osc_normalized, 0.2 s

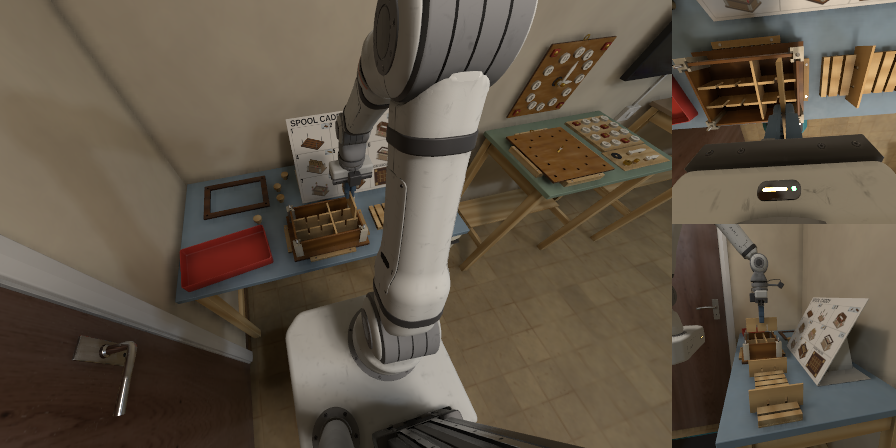R 461 -35 176, 0 -1 -100, 0 -100 1, 4. Base. Camera -8 132 738, 54 -15 -83, -26 -97 0

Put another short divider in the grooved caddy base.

[-0.008, 0.289, -0.008, 0.000, 0.000, 0.000, 0.99, 0.000, 0.000, 0.000]
